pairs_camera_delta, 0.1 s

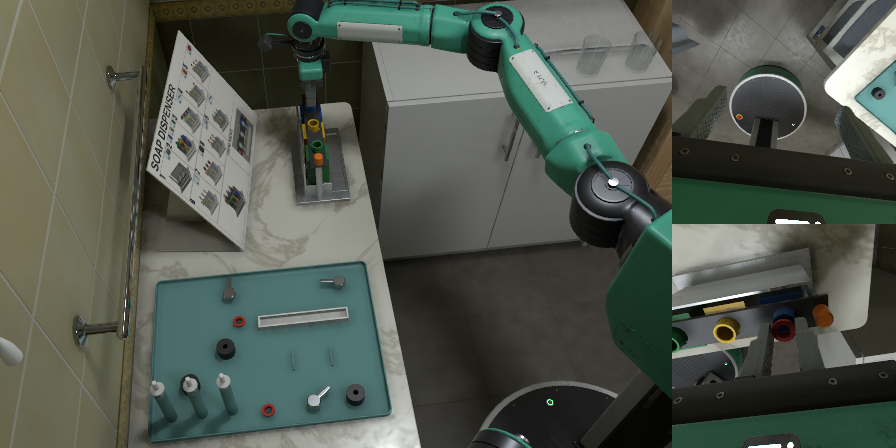R -57 -288 1490, 0 60 80, -12 -79 60, 23. L 142 357 752, 0 61 79, -56 -65 50, 110. Base. Camera 1175, 0 -61 -79

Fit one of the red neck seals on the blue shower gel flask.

R: position x=+0 y=+3 z=+4 grip=-11 | L: position x=+0 y=+0 z=+0 rotation rx=+0.0 ry=+0.0 rz=+0.0
